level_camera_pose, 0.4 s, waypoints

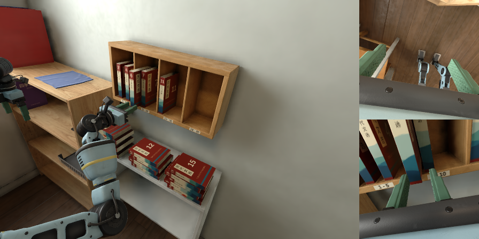R -178 375 690, 50 0 87, 87 1 -50, 36. L -680 463 670, 0 100 0, 93 0 -36, 110. Base. Camera 685, 6 52 85, 99 -12 0
R456594423550500587587501450036 L330616417500600500593500464110 B500500500

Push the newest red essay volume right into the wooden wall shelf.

R461591426549499587587500451036
